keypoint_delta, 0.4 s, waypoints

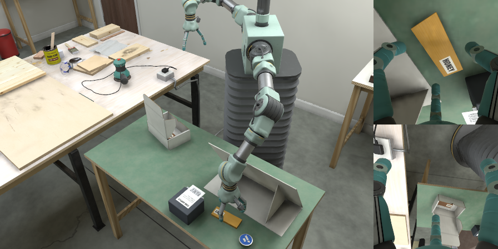R -10 855 1890, 0 100 0, 45 0 -89, 142, tips 0 -82 147, 71 41 147, -71 41 147. L 128 1186 900, 0 100 0, -57 0 -82, 103, tips 0 59 147, 52 -30 147, -52 -30 147. Base. Camera 1236, -3 62 79, 100 4 0

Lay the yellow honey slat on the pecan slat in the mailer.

R499500499500501501500501501t500500500i500500500m500500500 L498501500498500496503500503t500500500i500500500m500499500 B500500500
